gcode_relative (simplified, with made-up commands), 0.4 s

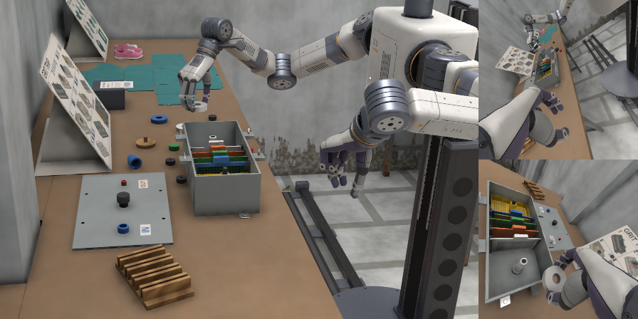R 588 -202 160, 1 0 -100, 72 69 0, 48, tips 15 15 124, 24 78 125, 7 79 125, -10 43 56, -22 42 51. L 380 481 220, 1 0 -100, -26 96 0, 35, tips 15 -22 125, 24 -71 125, 6 -72 126, -10 -40 66, -21 -39 59. Base. Camera 792 1525 752, -17 -90 -40, -98 18 3

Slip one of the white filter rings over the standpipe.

T1 G91 G1 X-30.8 Y61.6 Z-32.7 A0.0 B0.0 C0.0 S33.8
T2 G91 G1 X0.0 Y0.0 Z0.0 A0.0 B0.0 C0.0 S34.8
